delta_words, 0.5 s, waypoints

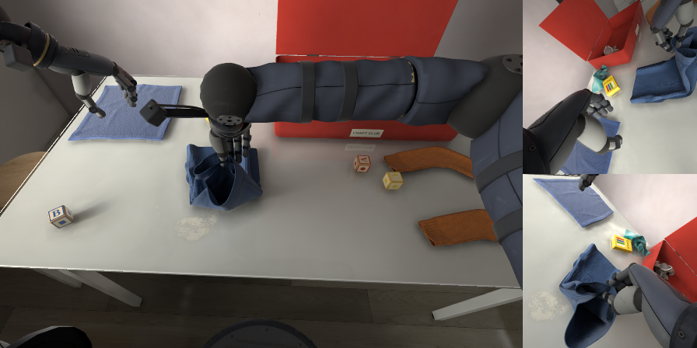R -74 392 338, 0 99 -15, -18 15 97, 0, tips 19 47 122, 24 60 126, 3 52 124, -12 50 122, -28 52 110. L -318 339 452, 0 100 0, -77 0 -64, 50, tips 15 -15 124, 21 -79 125, 4 -79 125, -13 -80 122, -28 -82 109. Base. Head 6 52. Camera 531, 0 79 61, 100 0 0

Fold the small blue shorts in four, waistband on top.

R left 3 down 1 away 42 tipnear 3 ccw 1t502531480i495474488m501492495r500500500l500500500 L right 0 open 1t500500500i500500500m500500500r500500500l500500500 E500499
